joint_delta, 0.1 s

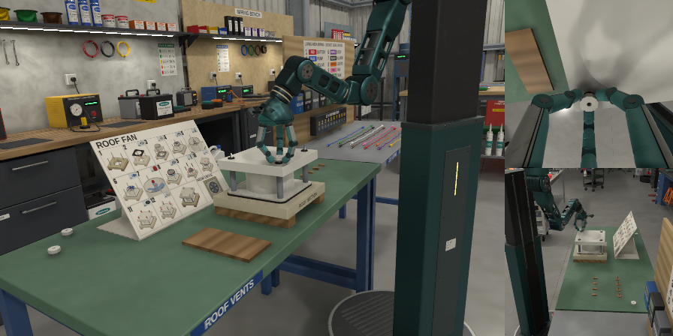R joints -99 23 91 -12 -76 -163, 31 483 992, 0 0 -100, -17 -98 0, 27, tips 0 -21 153, 18 11 153, -21 12 153. Torso joints 812. Base. Camera -839 1012 1233, 86 -44 -26, -47 -88 -6

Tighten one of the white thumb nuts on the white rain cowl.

R464528453337423760487t500507496i490494495m510494495 B500500500
